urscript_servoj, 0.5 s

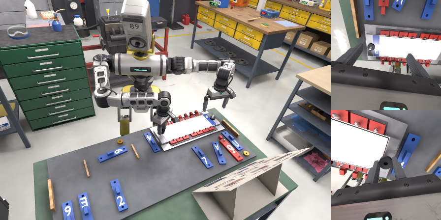R joints 85 -6 -85 80 -96 95 32, 386 113 79, 0 0 -100, 80 -60 0, 32. L joints 140 89 -120 117 101 -107 44, 319 398 184, 0 0 -100, 24 -97 0, 110. Torso joints 387. Base. Camera 1161 13 860, -77 11 -63, 8 99 7
servoj([1.4785, -0.1044, -1.4751, 1.3940, -1.6793, 1.6574, 0.5653]) # right
rq_move(181) # right
servoj([2.4454, 1.5477, -2.0892, 2.0507, 1.7605, -1.8762, 0.7745]) # left
rq_move(0) # left
set_torso([0.387])
set_base([0.000, 0.000, 0.0000])

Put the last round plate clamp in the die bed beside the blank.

servoj([1.4647, -0.1037, -1.4872, 1.3933, -1.6914, 1.6443, 0.5641]) # right
rq_move(204) # right
set_base([0.000, 0.000, 0.0002])
